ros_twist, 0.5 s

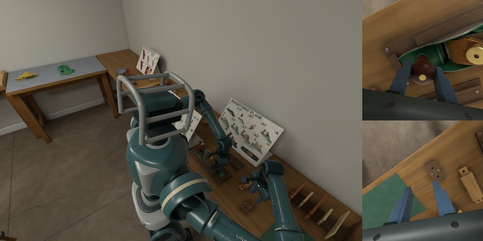R 370 -265 1069, -1 1 -100, 20 98 1, 35. L 396 12 917, 0 0 -100, 45 89 0, 38. Base. Camera -92 -459 1826, 33 69 -65, 90 -43 0

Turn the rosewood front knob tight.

right_twist: {linear: {x: 0.000, y: 0.000, z: 0.000}, angular: {x: 0.00, y: 0.00, z: 0.00}}
right_gripper: {position: 0.035}
left_twist: {linear: {x: 0.000, y: 0.001, z: 0.000}, angular: {x: 0.00, y: 0.00, z: -1.30}}
left_gripper: {position: 0.030}
cmd_vel: {linear: {x: 0.000, y: 0.000}, angular: {z: 0.000}}
